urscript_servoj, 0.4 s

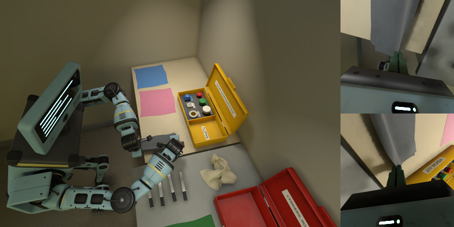R joints 121 21 -78 61 97 -69 -137, 701 -68 839, 19 49 -85, 4 86 51, 2. L joints 139 -4 -99 83 98 -94 85, 484 -60 840, 10 22 -97, 0 -98 -22, 2. Torso joints 269. Base. Camera 582 -547 1793, 11 60 -80, 98 -21 -3
servoj([2.1074, 0.3618, -1.3636, 1.0721, 1.6951, -1.2087, -2.3932]) # right
rq_move(251) # right
servoj([2.4285, -0.0762, -1.7313, 1.4488, 1.7109, -1.6353, 1.4767]) # left
rq_move(251) # left
set_torso([0.269])
set_base([0.000, 0.000, 0.0000])

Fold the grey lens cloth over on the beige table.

servoj([2.0784, 0.3962, -1.3581, 1.0872, 1.6894, -1.1977, -2.4202]) # right
rq_move(255) # right
servoj([2.4022, -0.1390, -1.7503, 1.3798, 1.6947, -1.6381, 1.4695]) # left
rq_move(255) # left
